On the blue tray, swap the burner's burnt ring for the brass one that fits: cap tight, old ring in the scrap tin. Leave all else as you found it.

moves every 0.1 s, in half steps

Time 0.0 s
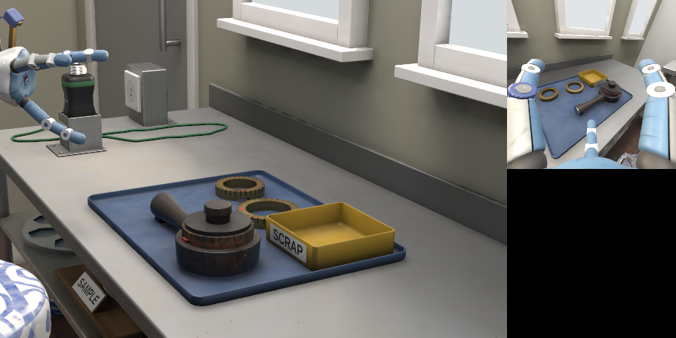C517 R436560567597507478478540411142t500418647i571541647m429541647e377500520

hold
R504500498506502502500t500506500i495497500m505497500
R510502493518506503500t500512500i490494500m510494500
R521504485538514503500t500511500i490494500m510494500
R533508478560524504500t500509499i491495499m509495499
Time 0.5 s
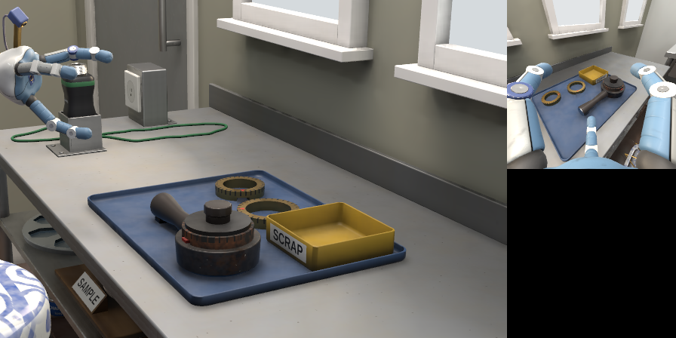C517 R439561564595513473471556423123t500430647i560535647m440535647e379499520

R542512471580536503500t500506500i491495500m509495500
R548512465594546500500t500505500i490495500m510495500
R546512463598554495500t500506500i490494500m510494500
R543512461598560491500t500507500i490494500m510494500
R542512463593564488500t500508500i490494500m510494500e523484482
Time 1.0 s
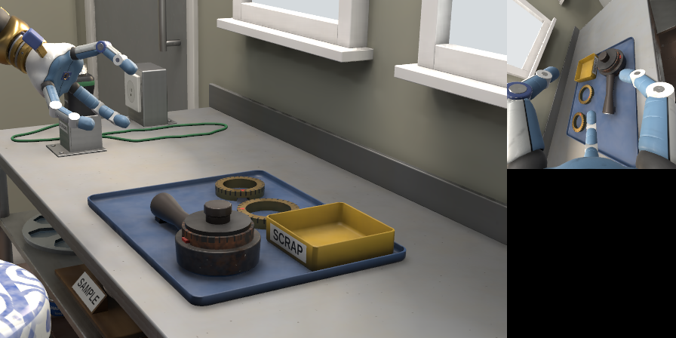C517 R449565555582538457457590499097t500439647i547527647m453527647e387495516

R540510463591568484500t500508500i490494500m510494500e521484483
R536506466587572482500t500508500i490494500m510494500e523484482
R536502468583576480500t500508500i490494500m510494500
R534498468577580479500t500508500i490494500m510494500
R532496468575584477500t500511500i495497500m505497500
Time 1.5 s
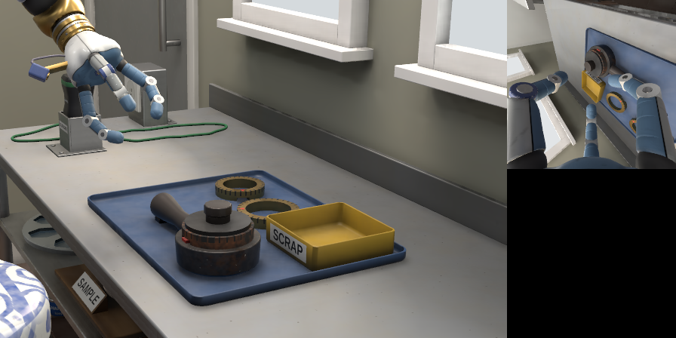C517 R459568545555566449511555583063t500453647i531518647m469518647e393490511

R530496470571586475500t500512500i496498500m504498500
R530496470565590476500t500512500
R528498472561592476500t500508498i487493496m513493496e513490485
R528498472556596474500t500502500i499500500m501500500
R528498474552598474500t500501500i502501500
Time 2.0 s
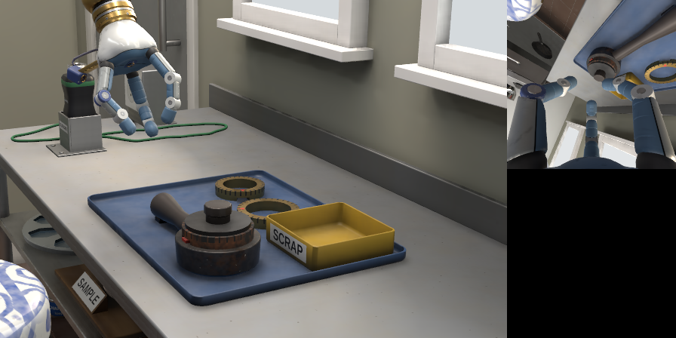C517 R465568537532584455584497555044t500466646i524514646m476514646e397487506

R528498474548600475500
R528496476547602477500m497501500
R528498476543604479500e508498493
R528498476539604479500m499500500
R529498478535606482500
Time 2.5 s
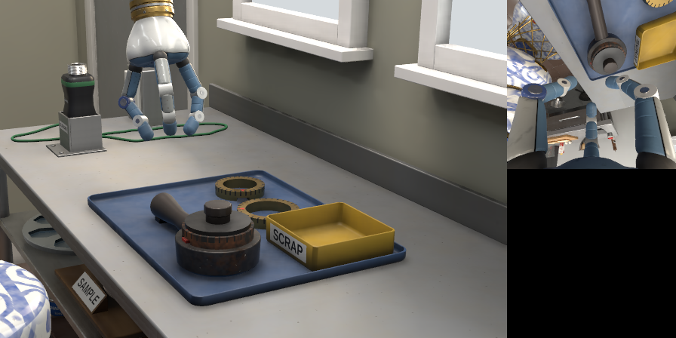C517 R472568532515594468591474468050t500467646i528516646m472516646e401486504

R531498478531608484500
R531500478529610486500
R531500478527610488500e505508518
R530498476525610490500
R531498478524606492500
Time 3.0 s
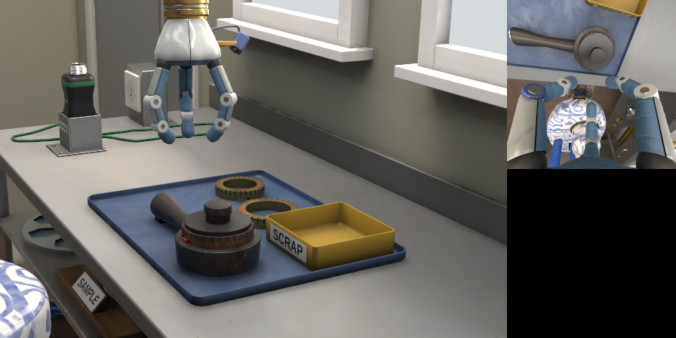C517 R480567527503599486515485402050t500467646i528516646m471516647e403488508

R531500480520600495500
R527500482516586497500
R521500487512570499500
R513500489510548499500
R508500493506528500500
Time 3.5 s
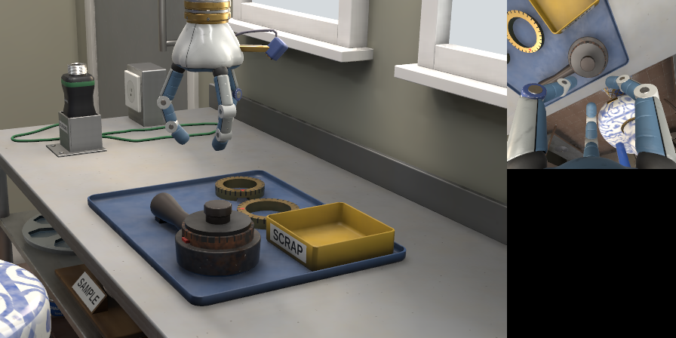C517 R486567523500600499445499416050t500467646i528516646m471516647e406490512

R504500496502514500500
hold
hold
R500500500
R504508504
R509518507
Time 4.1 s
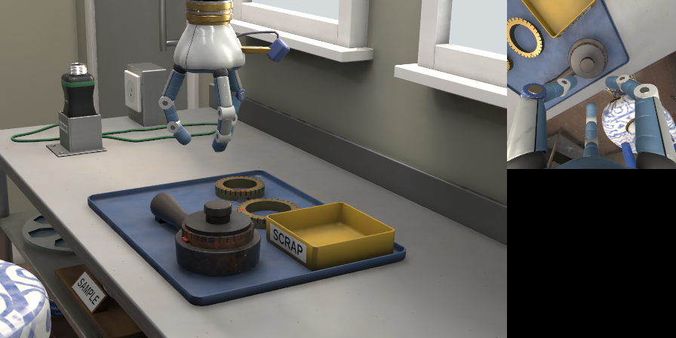C517 R487568523500600500440500420050t500467646i528516646m471516647e407491513

R511540511
R511560511
R509576507
R504580504
R502568500
